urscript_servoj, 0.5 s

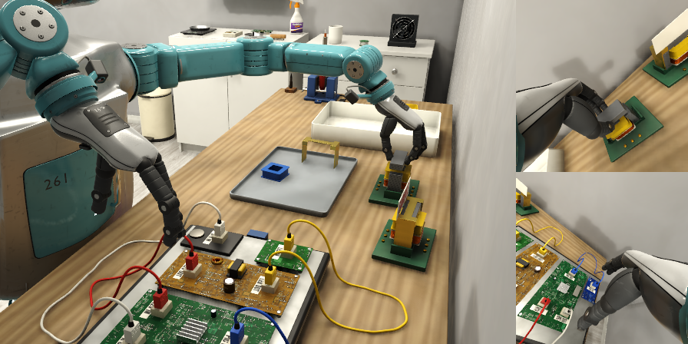R joints 121 49 -75 127 78 -97 76, 489 -172 234, 0 0 -100, 100 0 0, 96, tips 15 -12 123, 21 106 124, 4 106 125. L joints 102 67 -84 76 77 -58 19, 643 485 94, 0 0 -100, -99 -11 1, 23, tips 15 -27 124, 21 -65 125, 4 -66 125. Torso joints 166. Base. Camera 848 -512 516, -45 79 -43, 87 49 0
servoj([2.1189, 0.8484, -1.3172, 2.2135, 1.3634, -1.6927, 1.3212]) # right
rq_move(0) # right
set_thumb([0.015, -0.012, 0.123]) # right
set_index([0.021, 0.106, 0.124]) # right
set_middle([0.004, 0.106, 0.125]) # right
servoj([1.7860, 1.1664, -1.4673, 1.3351, 1.3433, -1.0052, 0.3316]) # left
rq_move(194) # left
set_thumb([0.015, -0.027, 0.124]) # left
set_index([0.021, -0.065, 0.125]) # left
set_middle([0.004, -0.066, 0.125]) # left
set_torso([0.166])
set_base([0.000, 0.000, 0.0000])

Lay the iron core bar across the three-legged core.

servoj([2.1184, 0.8496, -1.3169, 2.2141, 1.3637, -1.6921, 1.3211]) # right
servoj([1.7809, 1.1623, -1.4679, 1.3312, 1.3363, -0.9956, 0.3358]) # left
rq_move(233) # left
set_thumb([0.016, -0.044, 0.119]) # left
set_index([0.020, -0.053, 0.122]) # left
set_middle([0.004, -0.061, 0.123]) # left
